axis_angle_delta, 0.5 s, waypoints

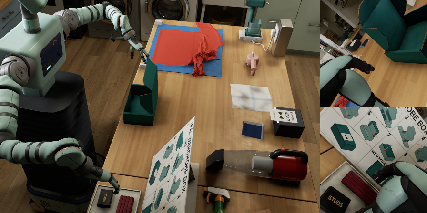R 531 -528 1025, -1 1 -100, 100 3 -1, 69, tips 12 -2 104, 18 80 105, 3 80 105. L 434 232 1033, 13 -6 -99, -91 40 -14, 81, tips 13 10 103, 18 -85 105, 3 -89 105. Base. Camera 845 -1101 1966, -16 73 -67, 97 23 2

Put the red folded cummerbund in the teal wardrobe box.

right position: 5.2 -2.8 -3.3; rotation: -0.14 -0.28 0.95 2.6; gripper: 6.9; thumb: 0.0 0.0 0.0; index: 0.0 0.0 0.0; middle: 0.0 0.0 0.0
left position: -0.1 0.1 0.0; rotation: -0.36 -0.93 -0.08 0.2; thumb: 0.0 0.0 0.0; index: 0.0 -0.3 -0.1; middle: 0.0 0.0 0.0
base: 0.0 0.0 0.0
